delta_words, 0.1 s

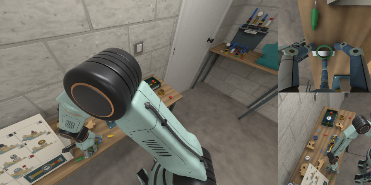R -272 640 174, -1 100 0, -10 0 100, 59, tips 0 -37 147, 33 19 147, -32 19 146. Base. Camera 655, 0 73 69, 100 0 0

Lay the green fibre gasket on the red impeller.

R down 3 tipaway 0 open 1t500500500i500500500m500500500 B500500500
